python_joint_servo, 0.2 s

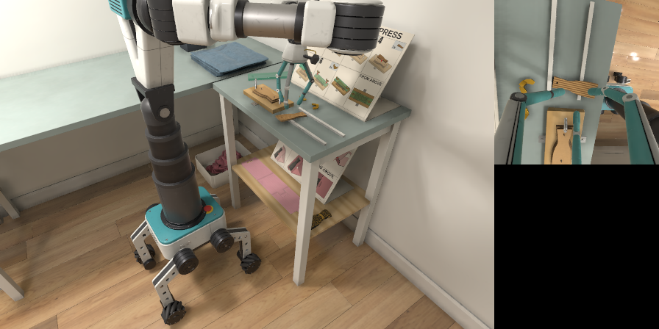R joints 92 56 -100 135 88 -85 -76, 410 -187 860, -11 -1 -99, -90 43 10, 54, tips 0 -34 199, 29 16 199, -28 16 199. Torso joints 327. Base. Camera -246 -922 1382, 41 65 -63, 82 -57 -5
arm.servo_j([1.613, 0.984, -1.743, 2.348, 1.543, -1.481, -1.334])
arm.gripper.move(0.054)
arm.move_thumb(0.000, -0.034, 0.199)
arm.move_index(0.029, 0.016, 0.199)
arm.move_middle(-0.028, 0.016, 0.199)
torso.move(0.327)
base.move(0.000, 0.000, 0.000)

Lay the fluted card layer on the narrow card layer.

arm.servo_j([1.614, 1.021, -1.743, 2.338, 1.561, -1.501, -1.311])
arm.gripper.move(0.056)
arm.move_thumb(0.000, -0.035, 0.199)
arm.move_index(0.030, 0.017, 0.199)
arm.move_middle(-0.030, 0.017, 0.199)
